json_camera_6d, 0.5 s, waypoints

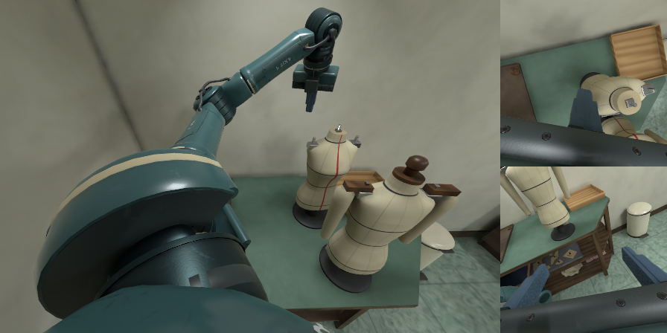R 407 451 61, 15 -20 97, 97 19 -11, 110. L 192 -191 551, 15 57 81, 91 25 -34, 0. Base. Head 61 37. Camera 1373, 0 -80 -60
{"right": {"position": [0.407, 0.451, 0.061], "rotation": [0.165, -0.961, -0.224, 0.975, 0.193, -0.112], "gripper": 0.110}, "left": {"position": [0.192, -0.191, 0.551], "rotation": [0.394, -0.784, 0.479, 0.908, 0.249, -0.338], "gripper": 0.000}, "base": [0.000, 0.000, 0.000], "head": [1.061, 0.638]}

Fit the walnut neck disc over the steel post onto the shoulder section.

{"right": {"position": [0.407, 0.451, 0.060], "rotation": [0.165, -0.961, -0.224, 0.975, 0.193, -0.112], "gripper": 0.110}, "left": {"position": [0.168, -0.197, 0.559], "rotation": [0.387, -0.786, 0.482, 0.911, 0.243, -0.334], "gripper": 0.000}, "base": [0.000, 0.000, 0.000], "head": [1.060, 0.638]}
